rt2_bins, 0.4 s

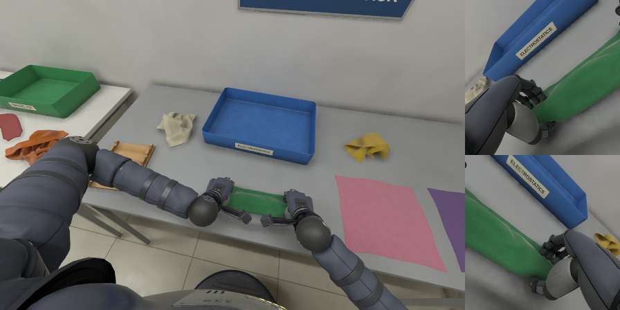R 399 -127 21, 12 0 -99, 99 2 12, 44, tips 15 20 124, 21 79 125, 4 79 125, -12 75 122, -28 78 110. L 405 85 21, 12 -1 -99, -99 11 -12, 43, tips 15 -22 124, 21 -79 125, 4 -80 125, -13 -76 122, -27 -77 109. Base. Head 10 52. Camera 122 13 642, 61 11 -79, 17 -98 0

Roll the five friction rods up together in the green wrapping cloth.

0 128 128 128 128 128 128 174 128 129 128 128 129 128 128 128 128 128 128 127 128 126 127 128 128 128 129 129 128 140 128 133 128 128 126 128 128 131 129 128 128 128 128 128 128 128 128 128 128 128
